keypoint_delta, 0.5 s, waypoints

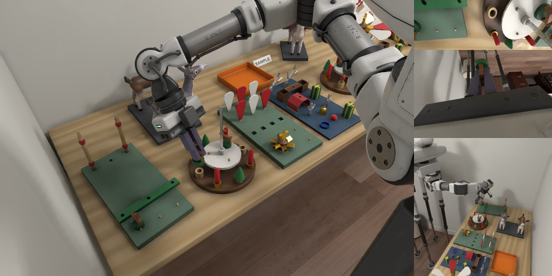R -42 499 495, 39 87 -32, 63 1 78, 8. Base. Camera 679, -3 67 74, 100 4 0

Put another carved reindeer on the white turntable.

R540487530467501484467501461 B500500500
